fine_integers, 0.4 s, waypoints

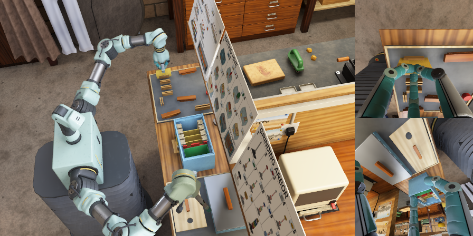R 484 -320 230, 13 34 -93, -50 84 23, 101, tips 0 -109 130, 29 16 146, -29 17 147. L 475 512 77, 0 0 -100, 87 50 1, 0, tips 0 7 146, 5 -2 144, -8 -5 146. Base. Camera 414 -936 1527, 5 60 -80, 98 -16 -7
48432,-31964,22958,-7152,28004,4421,10124,0,-10939,13015,2897,1639,14627,-2873,1662,14677,47481,51210,7699,15729,27175,104,0,0,661,14603,521,-192,14427,-828,-498,14584,0,0,0

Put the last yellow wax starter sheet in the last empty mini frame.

48409,-31992,22965,-7147,27994,4442,10171,0,-10986,13052,2915,1659,14630,-2825,1641,14658,47615,49951,10999,15738,27162,108,1274,0,-1018,13510,-1471,891,13028,1363,787,12991,-5,-3,-5
